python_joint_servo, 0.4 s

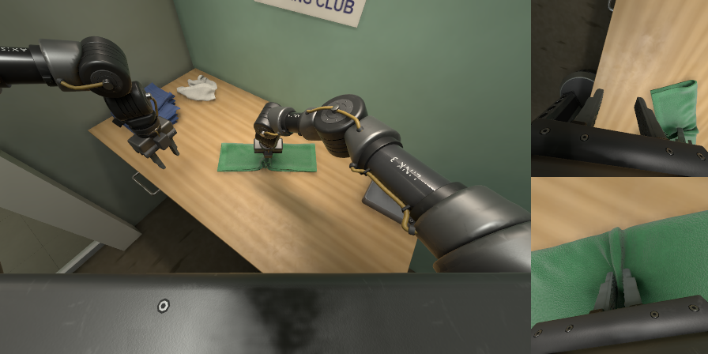R joints 79 -11 -124 44 -49 -5 -27, 667 -11 871, 36 0 -93, 0 -100 0, 13. L joints 106 41 -117 109 -71 7 36, 499 306 1051, 0 0 -100, 87 -50 0, 50. Torso joints 850. Base. Head 0 57. Camera 119 0 1533, 54 0 -84, 0 -100 0
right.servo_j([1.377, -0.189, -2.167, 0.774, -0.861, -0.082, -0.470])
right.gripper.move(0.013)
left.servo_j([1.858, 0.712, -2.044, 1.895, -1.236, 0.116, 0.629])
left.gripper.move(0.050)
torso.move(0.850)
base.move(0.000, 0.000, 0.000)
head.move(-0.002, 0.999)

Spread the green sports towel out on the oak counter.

right.servo_j([1.432, -0.145, -2.059, 0.869, -0.955, -0.129, -0.474])
right.gripper.move(0.006)
left.servo_j([1.860, 0.713, -2.043, 1.899, -1.237, 0.116, 0.631])
